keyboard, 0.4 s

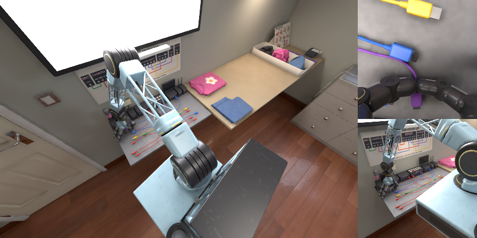R -440 989 585, -2 100 -4, -72 -4 -69, 0, tips 0 -13 157, 30 111 167, 0 9 158, -30 113 167. Base. Camera 994, 0 81 59, 100 0 0

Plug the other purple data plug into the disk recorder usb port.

> d6 r9 w2 thumb 0 2 -2 index 0 1 0 middle 0 -4 -2 ring 0 1 0
